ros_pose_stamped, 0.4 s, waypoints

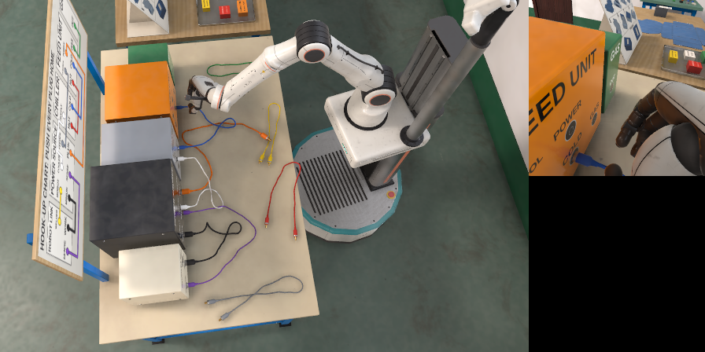R 691 -313 78, 45 -10 -89, -21 -98 0, 13, tips 24 42 154, 24 91 156, 9 62 105, -14 58 92, -30 56 83. Base. Camera 763 695 1683, -15 -35 -93, -94 33 3
pose: {position: {x: 0.6906, y: -0.3133, z: 0.0778}, orientation: {x: 0.966, y: -0.102, z: 0.237, w: 0.024}}
gripper: {position: 0.0129}
thumb: {thumb_x: 0.0240, thumb_y: 0.0421, thumb_z: 0.1545}
index: {index_x: 0.0245, index_y: 0.0910, index_z: 0.1565}
middle: {middle_x: 0.0091, middle_y: 0.0616, middle_z: 0.1049}
ring: {ring_x: -0.0139, ring_y: 0.0583, ring_z: 0.0922}
little: {little_x: -0.0304, little_y: 0.0564, little_z: 0.0828}
base: {forward: 0.0000, left: 0.0000, turn_left: 0.000}

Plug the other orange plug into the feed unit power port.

pose: {position: {x: 0.6630, y: -0.3022, z: 0.0907}, orientation: {x: 0.971, y: -0.003, z: 0.239, w: 0.001}}
gripper: {position: 0.0126}
thumb: {thumb_x: 0.0240, thumb_y: 0.0414, thumb_z: 0.1545}
index: {index_x: 0.0245, index_y: 0.0916, index_z: 0.1564}
middle: {middle_x: 0.0091, middle_y: 0.0618, middle_z: 0.1053}
ring: {ring_x: -0.0139, ring_y: 0.0571, ring_z: 0.0932}
little: {little_x: -0.0303, little_y: 0.0553, little_z: 0.0843}
base: {forward: 0.0002, left: -0.0001, turn_left: 0.000}
